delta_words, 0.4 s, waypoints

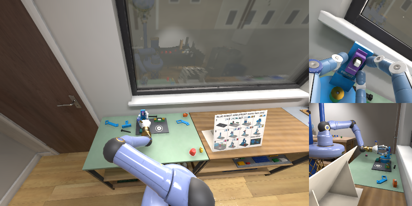R -91 678 615, -15 -2 99, 99 -2 15, 31, tips 0 -34 148, 16 10 146, -16 10 146. Base. Camera 1623, 0 66 75, 100 0 0

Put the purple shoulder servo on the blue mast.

R up 1 near 12 close 1t500503499i501501500m500500500 B500500500
